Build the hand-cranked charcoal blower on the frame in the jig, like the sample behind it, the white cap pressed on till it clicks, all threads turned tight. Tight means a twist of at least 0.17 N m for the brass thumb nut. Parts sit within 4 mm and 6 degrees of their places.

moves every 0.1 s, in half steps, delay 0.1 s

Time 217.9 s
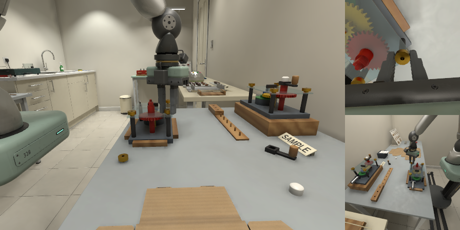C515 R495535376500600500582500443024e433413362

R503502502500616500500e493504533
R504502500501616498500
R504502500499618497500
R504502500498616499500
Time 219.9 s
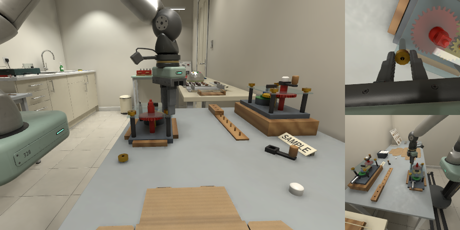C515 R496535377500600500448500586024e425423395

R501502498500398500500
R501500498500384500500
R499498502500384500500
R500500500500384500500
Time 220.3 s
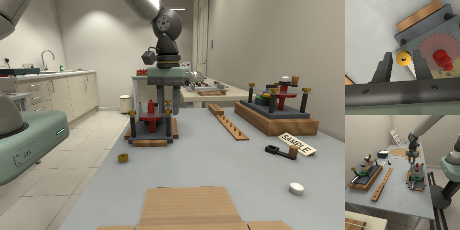C515 R496535377500600500405500530034e427419388

R500500500502384501500e509486464
R500500500502384501500
R500500500500384500500
R498500499500384500500
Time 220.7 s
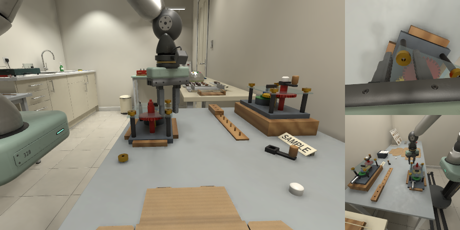C515 R496535377500600500417500445034e429416379

R500500500500384500500
R500500500500384500500
R500500500500382500500
R500500500502384501500
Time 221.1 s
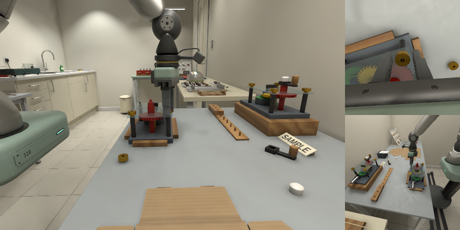C515 R496535377500600500491500400034e431414371

R500500500502384501500e508498477
R500500500500384500500
R499500502500384500500
R501500498500384500500
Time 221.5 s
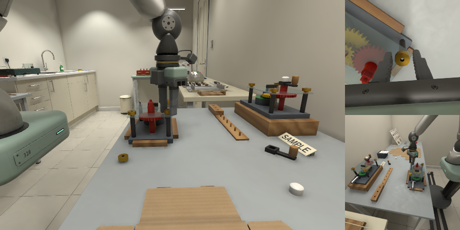C515 R496535377500600500572500431034e432413366

R500500500500382500500
R500500500500382500500
R500500500500384500500
R500500500500384500500
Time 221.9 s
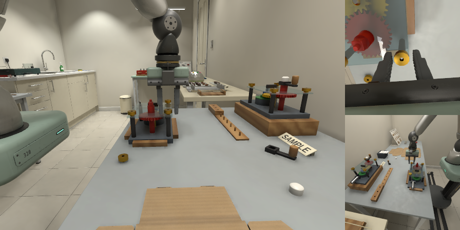C515 R496535377500600500599500514034e434413359

R500500500500384500500
R500500500500384500500
R500500500500400500483e505500482
R500500500500484500500
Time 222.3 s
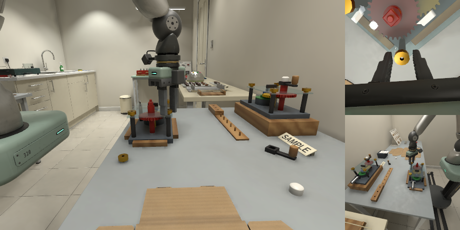C515 R496535377500600500552500585034e436413353

R500500500500572500500
R500500500500610500500
R500500500500616500500
R501500503500616500492
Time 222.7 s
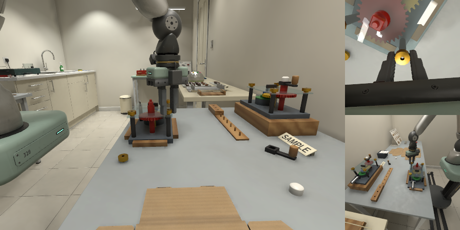C515 R496535376500600500587500549023e435413355

R502500501500618500500
R502500501500618500500
R502500501500616500500e490502534
R503500502498616499500
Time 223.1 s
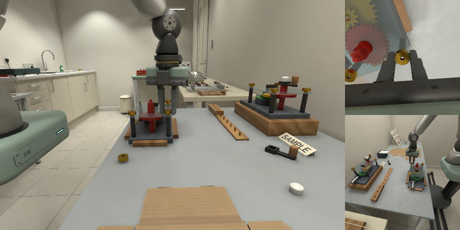C515 R495535376499600500593501462023e434413361

R503500502498618499500
R504500500500618500500
R503500499500616500500
R503500499500616500504
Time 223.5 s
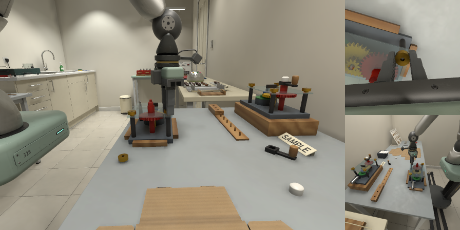C515 R496535377499600500528500404022e432413368

R503500499498618499500
R503500499498618499500
R503500499498616499500e490508538
R503500499498616499500
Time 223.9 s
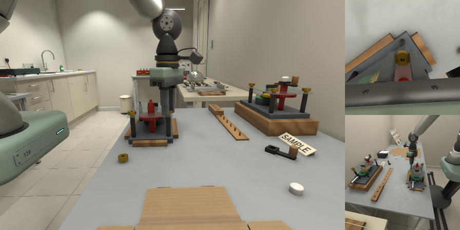C515 R496535377499600500443500418022e430414374

R503500499498616499500
R503500499498618499500
R503500499498618499500
R503500499498616499500e489520549
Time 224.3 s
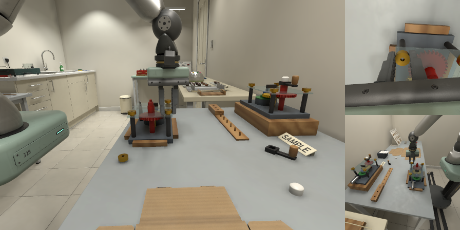C515 R496535377499600500400499494022e428417382

R503500499498616499500
R503500499498616499500
R503500499498608499500
R503500499498568499500
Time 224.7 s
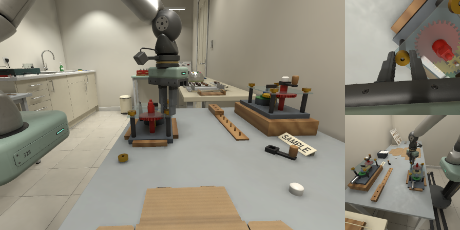C515 R495535377499600500432500573022e426421392

hold
R503500499500504500500
hold
hold
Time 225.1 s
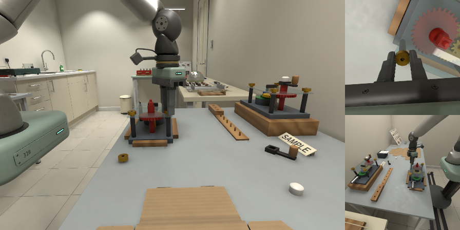C515 R495535377499600500448500586022e425423395

R503500499500450500511
R503500499501400498500
R501500498500382500500
R500500500500382500500
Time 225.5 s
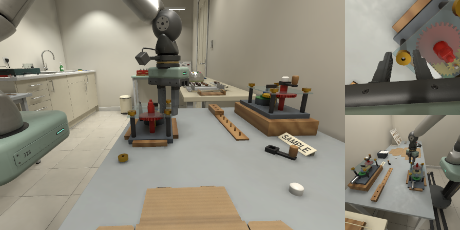C515 R496535376500600500414500551033e426421391

R500500500500384500500e507484463
R498500499500384500500
R499500502500382500500
R500500500502384501500
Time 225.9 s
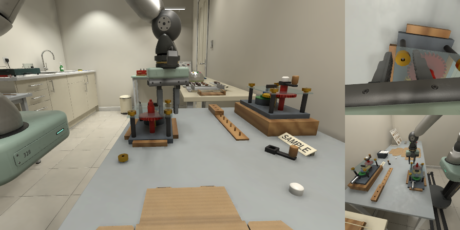C515 R496535377500600500407500464033e428417382

R500500500502384501500
R500500500500384500500
R500500500500384500500
R500500500500384500500
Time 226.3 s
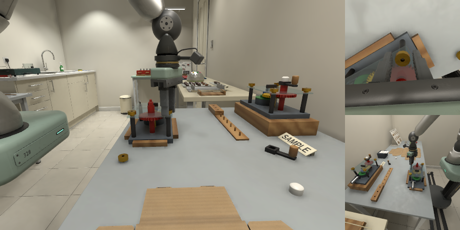C515 R496535377500600500469500405033e430414373

R500500500500384500500
R500500500500384500500e506498478
R500500500500384500500
R500500500500384500500
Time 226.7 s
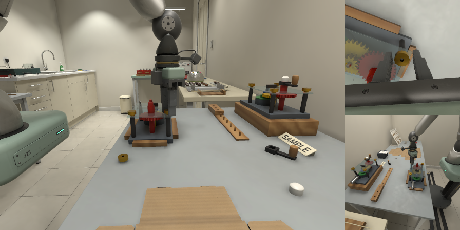C515 R496535377500600500555500417033e432413367

R501500498500384500500
R500500500500384500500
R499500502500384500500
R500500500500382500500
